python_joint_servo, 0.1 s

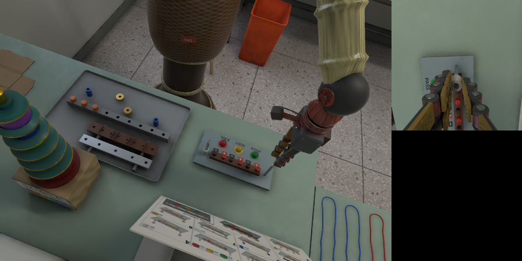R joints -24 44 26 62 0 48 -51, 690 292 140, 0 0 -100, 96 -26 0, 15. Torso joints 340. Base. Camera 1016 -1 743, -53 8 -84, -6 99 13
arm.servo_j([-0.415, 0.768, 0.457, 1.079, 0.002, 0.834, -0.891])
arm.gripper.move(0.015)
torso.move(0.340)
base.move(0.000, 0.000, 0.000)

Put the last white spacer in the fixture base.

arm.servo_j([-0.416, 0.775, 0.458, 1.076, 0.002, 0.830, -0.890])
arm.gripper.move(0.001)
